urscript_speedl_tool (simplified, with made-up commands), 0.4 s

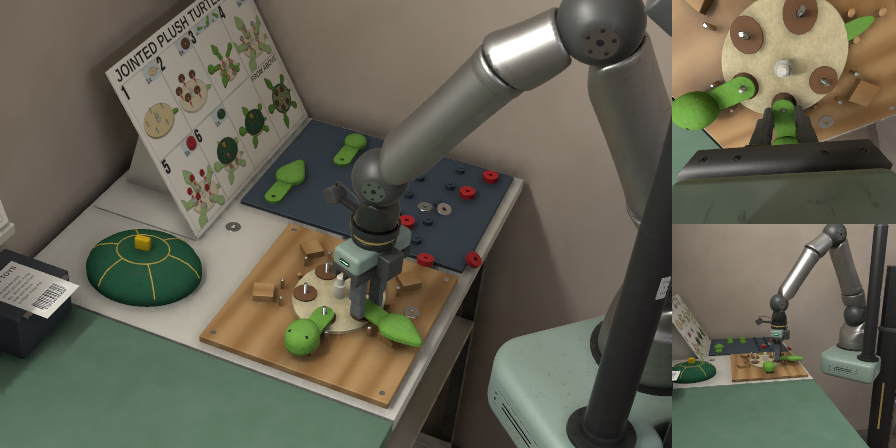R 113 1071 1214, 0 100 0, 71 0 70, 27. Base. Camera 1104, 4 61 79, 100 -6 0

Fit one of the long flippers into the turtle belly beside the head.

speedl(in_tool([0.000, 0.000, 0.022, 0.00, 0.00, 0.11]), a=5)
rq_move(169)
set_base([0.000, 0.000, 0.000])
